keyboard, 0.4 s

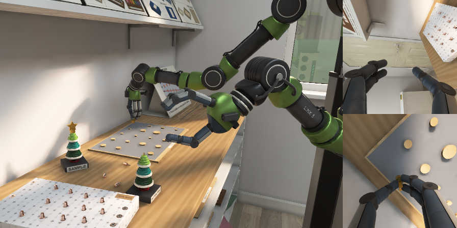R -176 396 1382, 0 100 0, 61 0 -79, 2, tips 0 -9 144, 12 9 147, -12 9 147. L 6 173 571, -96 13 -26, 13 99 3, 53, tips 0 35 145, 12 -35 146, -12 -35 146. Base. Camera 1265, 1 26 96, 100 -4 0

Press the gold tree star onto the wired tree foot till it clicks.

R> d16 r19 s90 q4 x2 thumb 0 -1 1 index 0 -1 -1 middle 0 -1 -1
